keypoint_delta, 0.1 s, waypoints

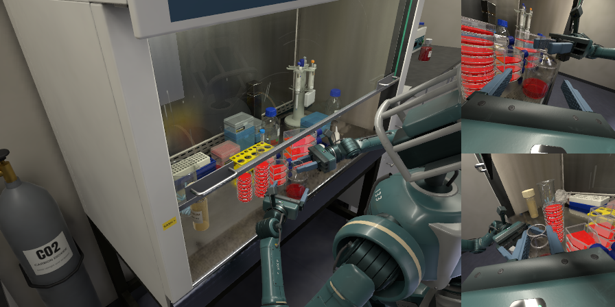R 200 611 908, -95 13 -30, -30 0 95, 32. L 172 670 861, 45 -2 89, 89 1 -45, 100. Camera 1535, -3 51 86, 100 5 0

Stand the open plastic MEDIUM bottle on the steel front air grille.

R500500499498499508503500496 L502501503505500499497500503
